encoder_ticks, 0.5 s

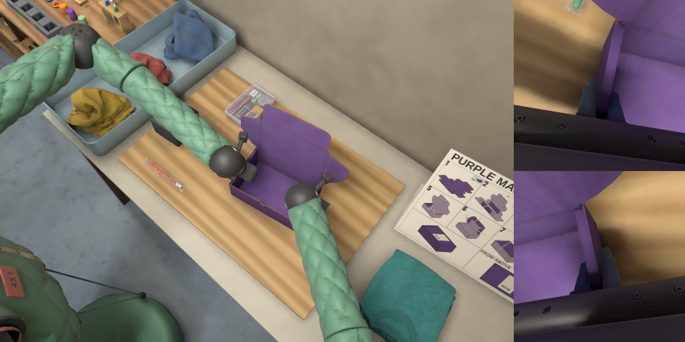R joints 72 51 -93 106 53 -59 52, 816 -239 39, 43 10 -90, 23 -97 0, 9. L joints 79 24 -104 105 49 -80 -77, 752 -22 41, 43 10 -90, 23 -97 0, 9. Torso joints 701. Base. Camera 376 -476 1108, 32 35 -88, 72 -69 -1
2869,2631,990,3250,2648,1379,2636,9,2952,2325,868,3246,2604,1136,1173,9,701,0,0,2048

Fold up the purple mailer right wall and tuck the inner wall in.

2855,2627,990,3243,2629,1393,2646,4,2950,2324,860,3245,2589,1142,1170,0,700,0,0,2048
